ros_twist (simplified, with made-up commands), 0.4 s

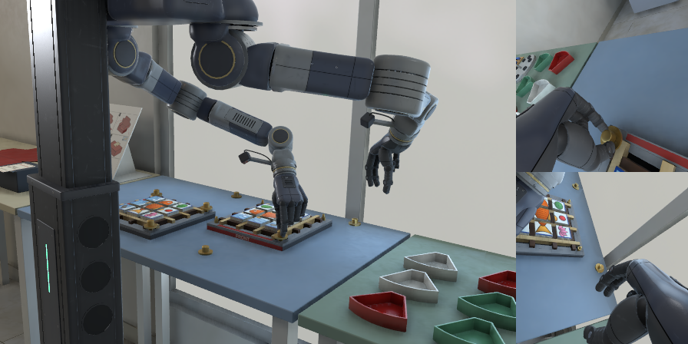R 545 -249 174, 0 -1 -100, 50 87 -1, 50, tips 15 14 125, 24 78 125, 7 79 126, -10 40 66, -21 39 60. L 381 -82 47, -5 -1 -100, 50 86 -3, 6, tips 15 -31 124, 16 -59 125, 7 -45 63, -10 -43 56, -22 -42 51. Base. Camera -534 -952 491, 67 71 -23, 73 -68 2

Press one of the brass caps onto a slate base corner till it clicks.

right_twist: {linear: {x: -0.001, y: 0.000, z: 0.001}, angular: {x: 0.00, y: 0.00, z: 0.00}}
right_gripper: {position: 0.050}
right_thumb: {thumb_x: 0.000, thumb_y: 0.000, thumb_z: 0.000}
right_index: {index_x: 0.000, index_y: 0.000, index_z: 0.000}
right_middle: {middle_x: 0.000, middle_y: 0.000, middle_z: 0.000}
right_ring: {ring_x: 0.000, ring_y: 0.000, ring_z: 0.000}
right_little: {little_x: 0.000, little_y: 0.000, little_z: 0.000}
left_twist: {linear: {x: 0.000, y: 0.002, z: 0.013}, angular: {x: 0.00, y: 0.00, z: 0.00}}
left_gripper: {position: 0.012}
left_thumb: {thumb_x: -0.002, thumb_y: 0.026, thumb_z: 0.005}
left_index: {index_x: -0.002, index_y: -0.026, index_z: 0.005}
left_middle: {middle_x: 0.000, middle_y: 0.000, middle_z: 0.000}
left_ring: {ring_x: 0.000, ring_y: 0.000, ring_z: 0.000}
left_little: {little_x: 0.000, little_y: 0.000, little_z: 0.000}
cmd_vel: {linear: {x: 0.000, y: 0.000}, angular: {z: 0.000}}
